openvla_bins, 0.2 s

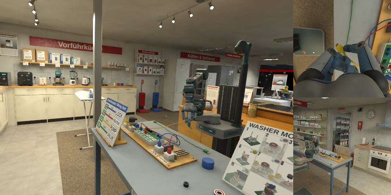R 309 198 1212, -4 99 -11, -98 -2 19, 0, tips 0 21 129, 17 0 155, 0 -19 96, -16 0 155. Base. Camera 467, 5 -99 -15

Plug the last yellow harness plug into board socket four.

108 128 109 133 100 163 0 128 128 128 128 128 128 128 128 128 128 128 128 128 128 128
